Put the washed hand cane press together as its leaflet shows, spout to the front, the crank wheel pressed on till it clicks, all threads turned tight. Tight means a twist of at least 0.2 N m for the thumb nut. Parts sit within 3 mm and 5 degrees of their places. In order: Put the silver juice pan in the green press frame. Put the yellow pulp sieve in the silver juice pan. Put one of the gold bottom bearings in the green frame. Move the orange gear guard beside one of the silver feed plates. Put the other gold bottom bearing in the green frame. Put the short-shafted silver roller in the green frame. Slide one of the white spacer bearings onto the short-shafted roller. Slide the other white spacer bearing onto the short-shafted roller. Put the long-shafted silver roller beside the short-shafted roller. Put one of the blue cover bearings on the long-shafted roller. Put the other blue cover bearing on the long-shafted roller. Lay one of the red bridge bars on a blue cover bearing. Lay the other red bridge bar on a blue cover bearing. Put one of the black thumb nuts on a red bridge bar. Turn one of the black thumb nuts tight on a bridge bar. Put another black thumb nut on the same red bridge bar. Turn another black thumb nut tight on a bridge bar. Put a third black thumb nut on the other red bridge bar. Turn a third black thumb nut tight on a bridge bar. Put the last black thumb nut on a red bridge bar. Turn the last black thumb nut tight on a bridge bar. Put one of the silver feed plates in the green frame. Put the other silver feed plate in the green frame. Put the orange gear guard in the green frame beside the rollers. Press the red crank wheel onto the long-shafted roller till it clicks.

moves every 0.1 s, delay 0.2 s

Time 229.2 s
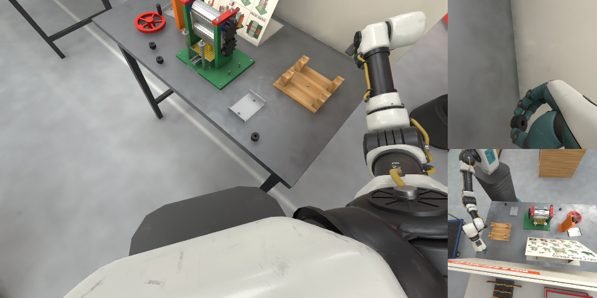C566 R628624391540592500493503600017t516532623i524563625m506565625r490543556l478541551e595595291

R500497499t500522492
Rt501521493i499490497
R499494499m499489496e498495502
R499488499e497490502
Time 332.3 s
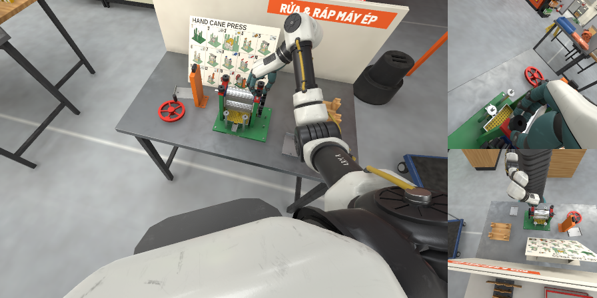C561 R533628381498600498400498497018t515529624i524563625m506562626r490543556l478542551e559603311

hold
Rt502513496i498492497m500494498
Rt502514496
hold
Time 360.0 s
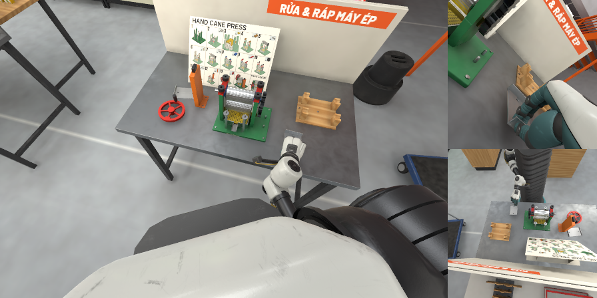C561 R567671343529591530527462589000t513542623i523552625m507555626r490540561l479540555e561628229

Rl500501498
R499496504r500501498l500501498
R504485516499499500500i495479489m498476484
R510474531498497500500
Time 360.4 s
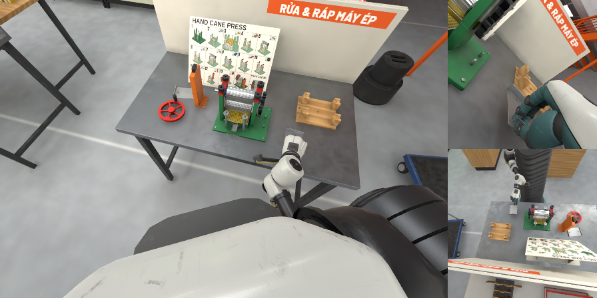C561 R567669343529591530527462589000t513542623i523552625m506555626r490541558l479541553e561628229

R513466540497496500500r499501499l500501499
R513463544496495500500
R513460546496494501500
R513458547496493501500
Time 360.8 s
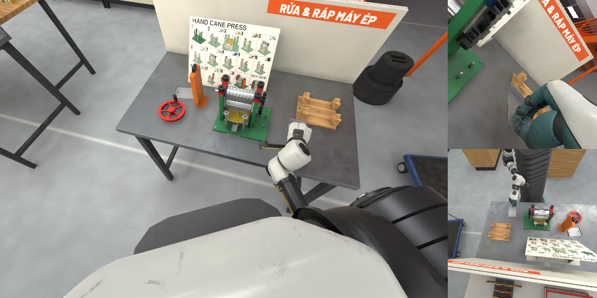C561 R571660355527592528524465591000t513542622i523552625m507555626r490541557l478541551e568629241

R511456547497492501500
R510455546497492501500
R509455544496491501500
R507453545496489501500
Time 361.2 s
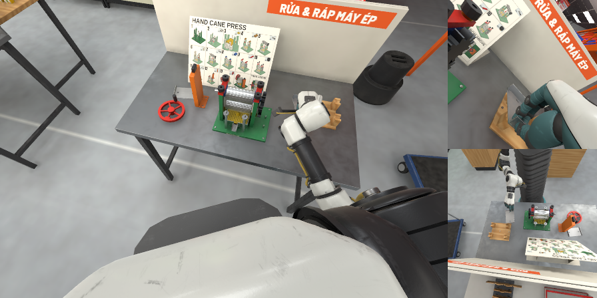C561 R576643375523594525515472595000t513542622i523552625m507555626r490542556l478542551e578624264

R504452544497488502500t510537477i495478488m498475483r500501499
R502451543498487502500
R499450541499486502500
R496449540499485502500
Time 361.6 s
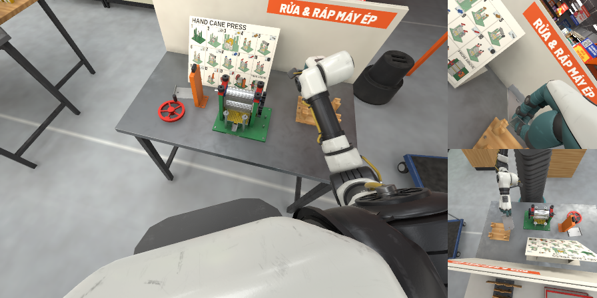C561 R580624395516596521500479598000t513542622i523552625m506555626r490542556l478542551e581613287

R492448539500484502500
R489448537501484502500
R486450534502483502500
R484451532503482502500
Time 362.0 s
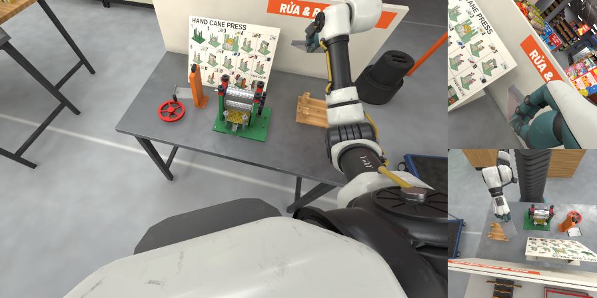C561 R578603413508597521478481596000t514542623i524552625m506555626r490543555l478542551e574597310

R480457525504482502500
R475461519505481503500
R472471510506480503500
R470481499508481503500
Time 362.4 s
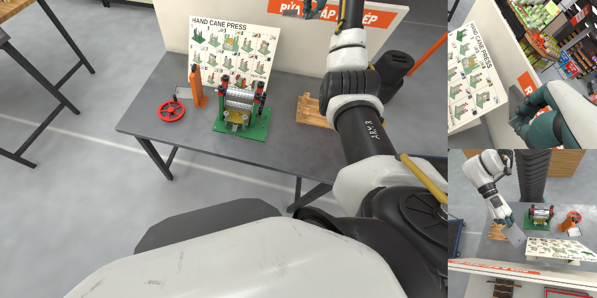C561 R571584427499597524454478586000t514542623i524552625m506555626r490543555l478542551e565573325

R471495488508483503500
R473508478506486502500
R474516472506488502500t510536478m498475482
R474523466506489503500
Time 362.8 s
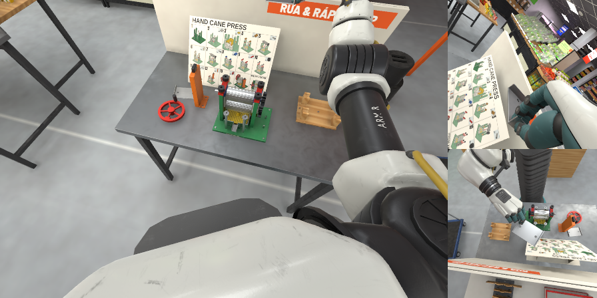C561 R558576429486594531433468567000t514542623i524552625m506555626r490543555l478542551e563566328

R474530460505489503500
R474536455504490503500
R475538453504491503500
R477539453504493503500
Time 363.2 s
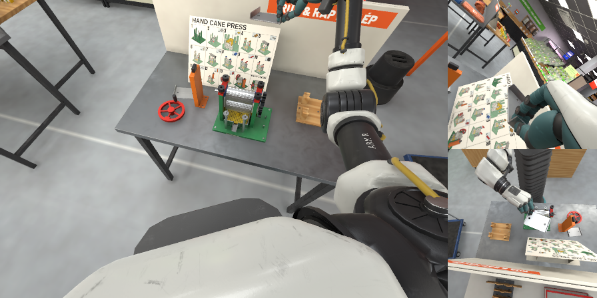C561 R547586416478591536424461552000t514542623i524552625m506555626r490543555l478542551e570588317

R478540453504493502500
R480541453503494502500
R481541453503495502500
R482541453503495502500
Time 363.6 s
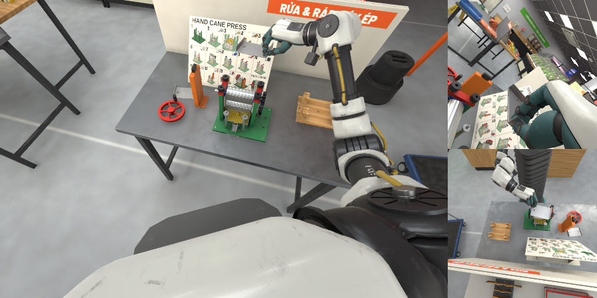C561 R537604397472588539419456540000t514542623i524552625m507555626r490543555l478542551e582604299

R482540454503495502500
R482541454503495502500t510536478m497474481
R483541454503495502500
R486538463502496502500
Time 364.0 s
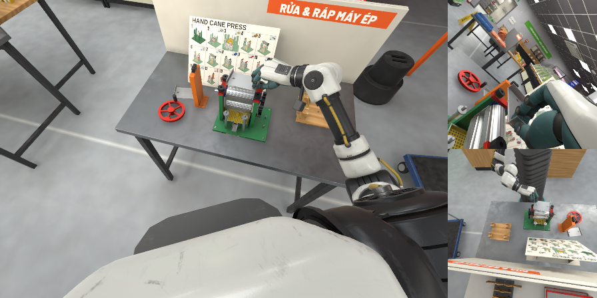C561 R530622377467585541418453532000t514542623i524552625m507555626r490543555l478542551e589612278

R491534478501498501500
R496527496501499501500
R502521510
R503512513
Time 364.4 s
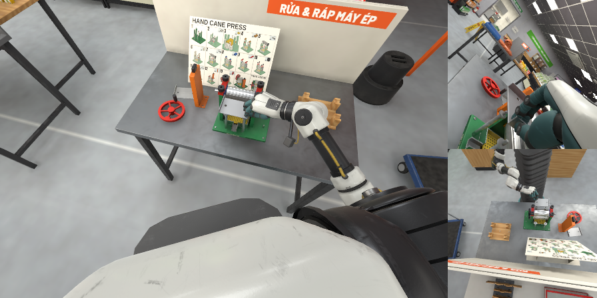C561 R524639362463583542417450526000t514542623i524552625m507555626r490543555l478542551e589618263

hold
R499499500t512536478
hold
hold
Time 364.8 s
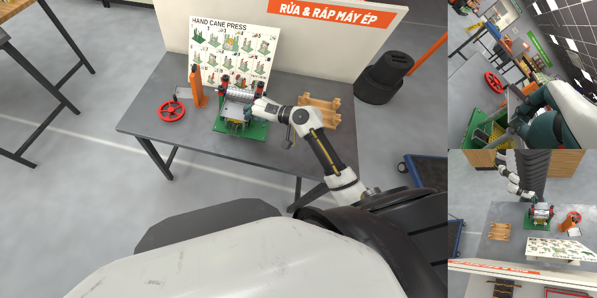C561 R525646365462583541417450525000t514542623i524552625m507555626r490543555l478542551e586619265

hold
hold
Rm497473480
hold
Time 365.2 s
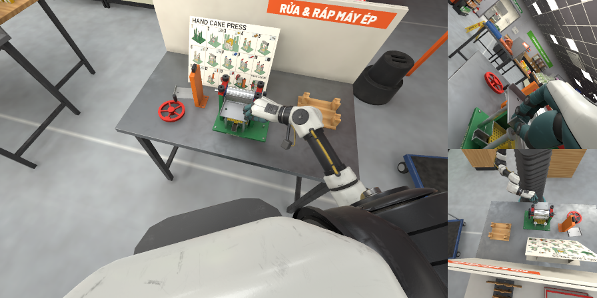C561 R525646365462583542417450525000t514542623i524552625m507555626r490543555l478542551e585620265

hold
R499498500498499500500
R499500501496499499500
R499504501
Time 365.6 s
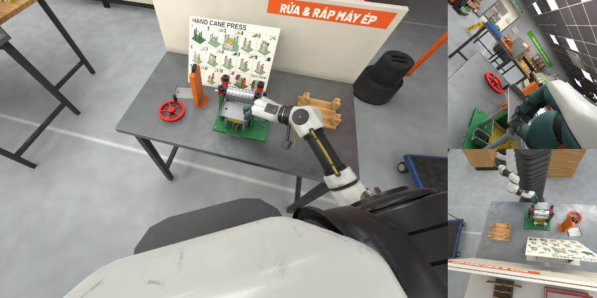C561 R525646365462583541417450526000t514542623i524552625m506554625r490543555l478542551e585620265

R499507500
R499508500
R499507499
R499503499
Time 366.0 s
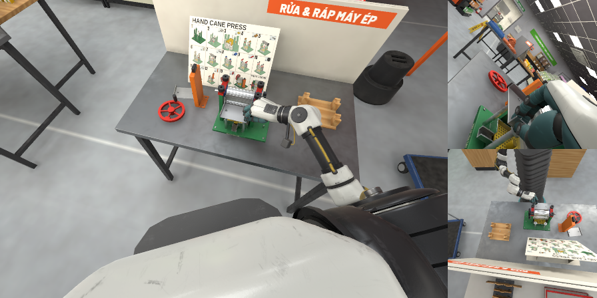C561 R525649365463585538417452527000t514542623i524552625m506554625r490543555l478542551e584620266

hold
hold
R499499499500500500500t510528486i495483492m498479486
Rt503510497i498494498m499492496
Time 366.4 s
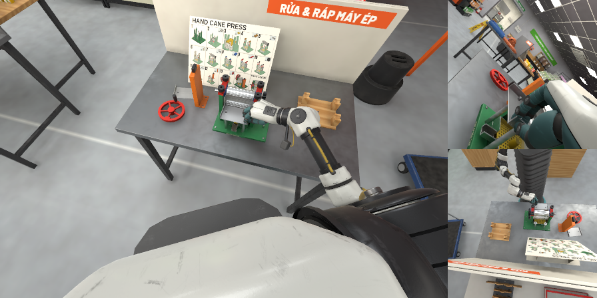C561 R525651366463585538417452527000t514542623i524552625m506554625r490543555l478542551e583621266

Rt500499500i500501500m500501500
Rt500497500i500503500m500503500
Rt500496499i500505499m500505499
Rt501491500i501509499m500508499r500499504l500498504
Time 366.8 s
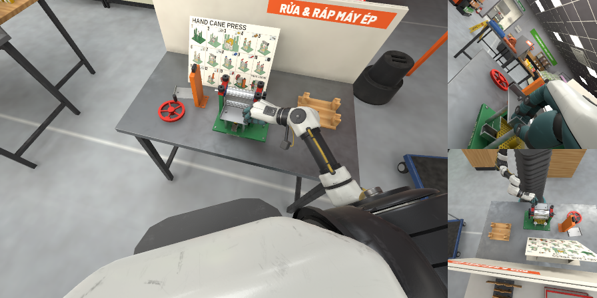C561 R525651366463585538417452527000t514540623i524554626m506556626r490543555l478542551e583621266

Rt502490501i499509500m500506499l500499503
Rt501494502i499505501m500503500r500498507l501498506
R499496499r500499503
R498485497l500500503
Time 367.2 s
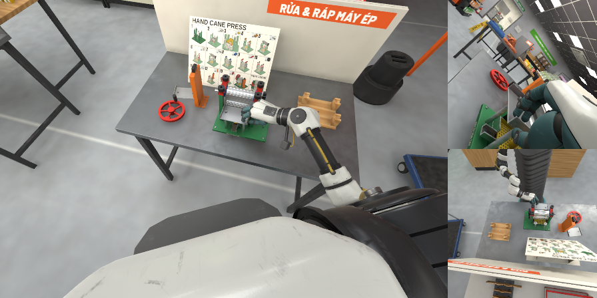C561 R525651366463585538417451527017t515531623i524563625m506564625r490542559l478541554e583621266

R496474495500499499500r500500502l500500502
R491474495501498496500l500500502
R484478497502497492500i500501500
R477484500502495489500r500500502
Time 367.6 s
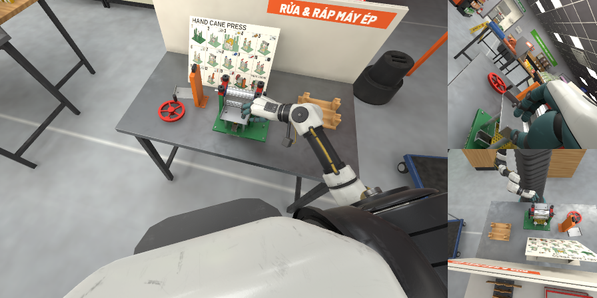C561 R524644364464585538416453526017t515530625i524563626m506563625r490541563l478540558e585620266

R475489502502494487500r500500502
R484494501502496491500l501499501
R494497500
hold
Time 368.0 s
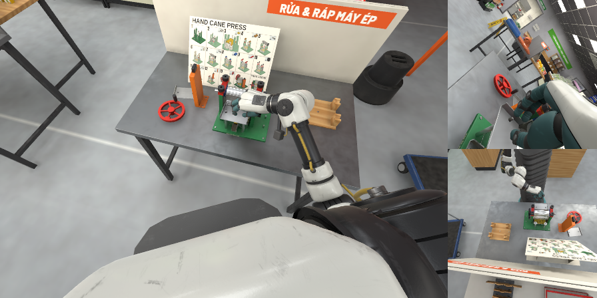C561 R516638364475589539408466518018t515531625i524563626m506563625r490541565l478540559e572625270

hold
hold
hold
B501501500
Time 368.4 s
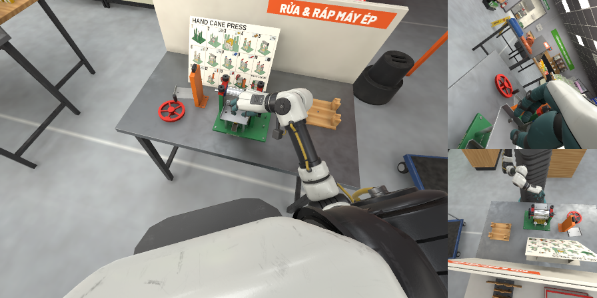C561 R516638364476589539407467517018t515531625i524563626m506563625r490541566l479539560e569626271

B505506500
B511512500
B516518500
B522523500
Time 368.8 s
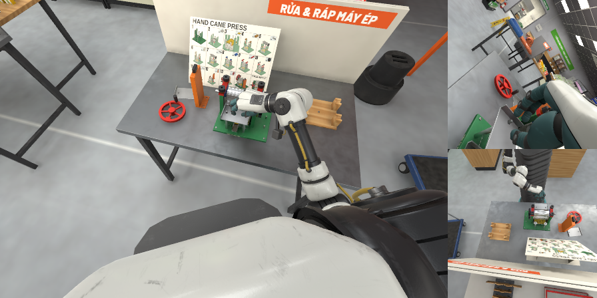C561 R515638364475589539407467517018t515531625i524563626m506563625r490541566l479539560e568626271

B527529500
B531534500
B535539500
B538542501
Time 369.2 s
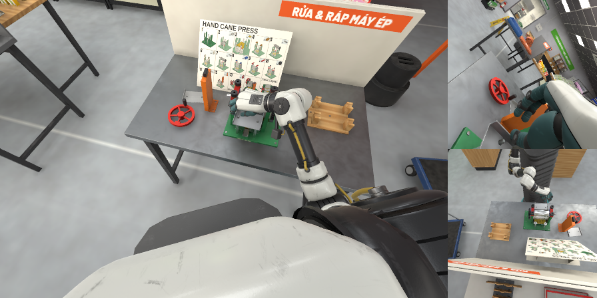C561 R515638364475589539407467517018t515531625i524563626m506563625r490541566l479539560e569626270

B541545501
R499499501 B544548500
B547551500
B547551500
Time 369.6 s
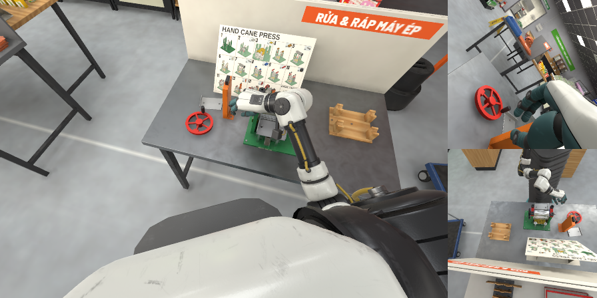C561 R515638364475589539407467517018t515531625i524563626m506563625r490541566l479539560e571626269

B547551501
B546551501
B546550500
B544548500
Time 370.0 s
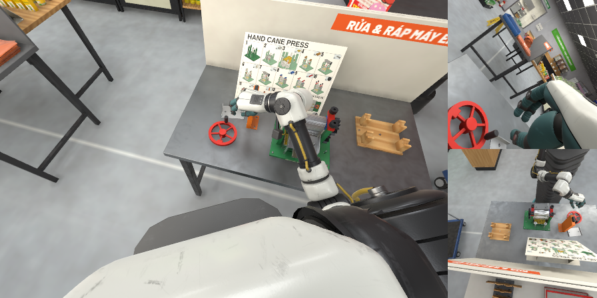C561 R516638364476589539407467517018t515531625i524563626m506563625r490541566l479539560e573626268

B541545500
B538542500
B536539500
R500498498 B531534501
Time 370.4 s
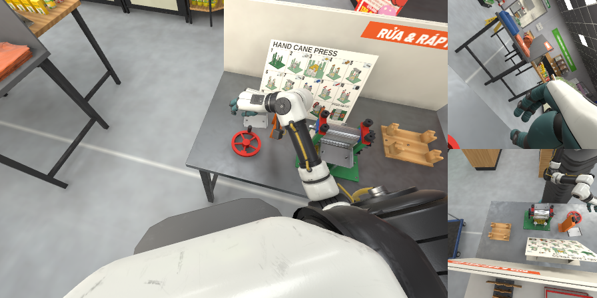C561 R516638364476589539407467517018t515531625i524563626m506563625r490541566l479539560e573626269

B526528501
B521523500
B516517500
B511511500
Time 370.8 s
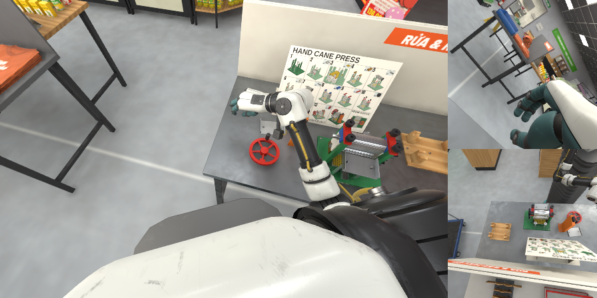C561 R517638364476589539407467518018t515531625i524563626m506563625r490541566l479539560e573625269

B505506500
hold
hold
hold
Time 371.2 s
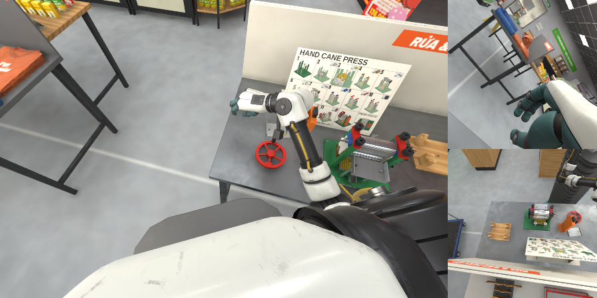C561 R516638364476589539407467518018t515531625i524563626m506563625r490541566l479539560e571625270

hold
hold
hold
hold
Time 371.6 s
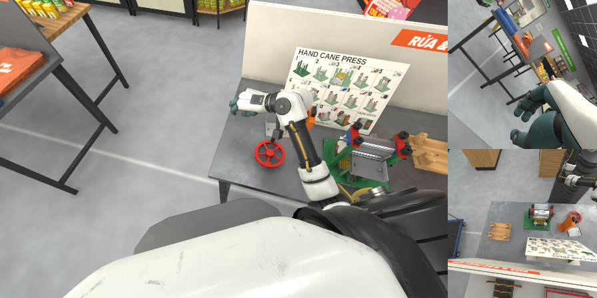C561 R515638364475589539407467517018t515531625i524563626m506563625r490541566l479539560e569626271

hold
R508505504497499497500
R516512509494498493500
R524519514492497489500
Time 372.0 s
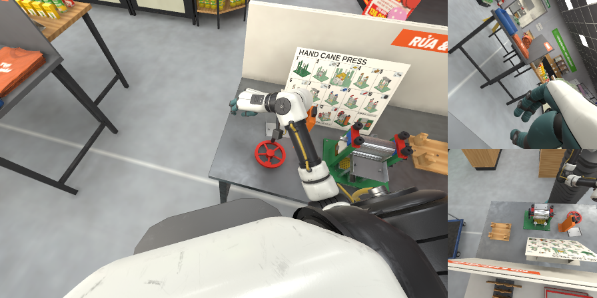C561 R516639364476589538407467517018t515531625i524564626m506563625r490541566l479539560e569626271

R530524518490496486500
R534526521488496485500
R536528522488497485500
R535528521488497485500
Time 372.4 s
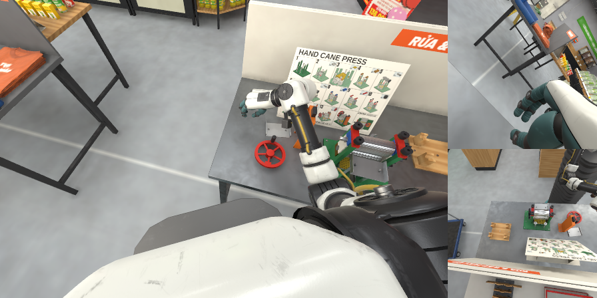C561 R528649371491596525402486516018t515531625i524564626m506563625r490541566l479539560e569622280

R533526519488496485500
R528521516490496486500
R521516511493497489500
R511508505
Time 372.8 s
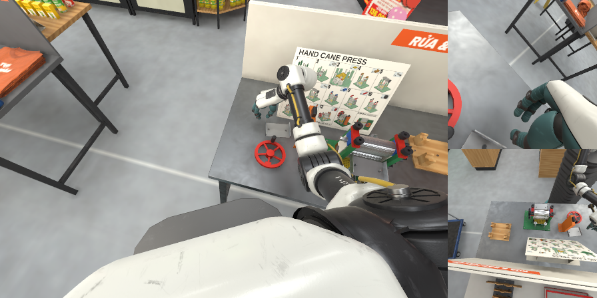C561 R545661379511599506401510510018t515530625i524564626m506563625r490541566l479539560e563615296

R504501501499500498500
R500498498500500499500
hold
hold
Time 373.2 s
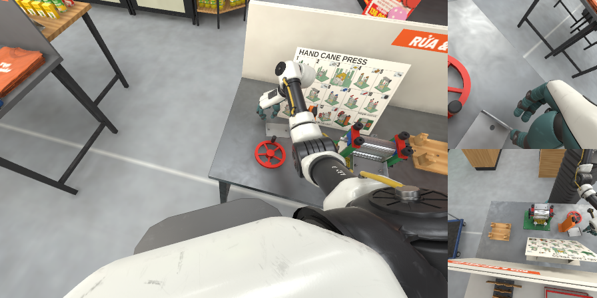C561 R550665382518598501402518508018t515530625i524564626m506563625r490541566l479539560e559610304

R499508500
R499518500501501500500
R499524499
R499524499
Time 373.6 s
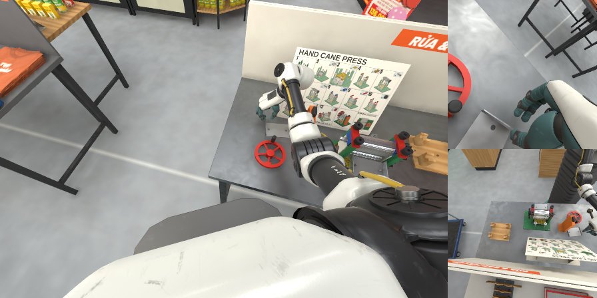C561 R549668382518598502402518508018t515530625i524564626m506563625r490541566l479539560e558610304

R499521499
R499517499
R499509499
hold
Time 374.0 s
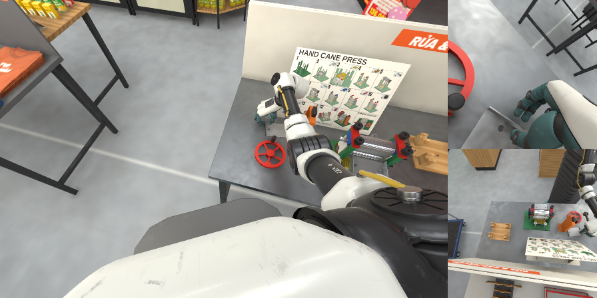C561 R549679382518598502402518509018t515530625i524564626m506563625r490541566l479539560e555610305

R500498498
hold
Rt500506500i500495500m500495500
hold
